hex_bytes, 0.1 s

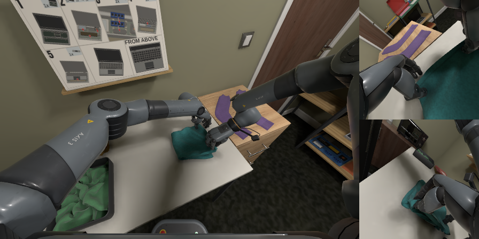R 161 578 331, -17 99 -3, -95 -17 -26, 0, tips 15 36 124, 24 51 125, 6 52 125, -13 48 121. L 126 611 485, -8 100 -2, -95 -8 -31, 38, tips 17 -19 123, 26 -74 125, 6 -74 125, -15 -75 121. Base. Head 0 49. Camera 639, 0 75 66, 100 0 0

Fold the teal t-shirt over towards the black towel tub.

8087DC7E2800800800FFF8008008008008008008008008008008008008037D17FE8227F38009A7800800800800800800800800800800800800800800800800800
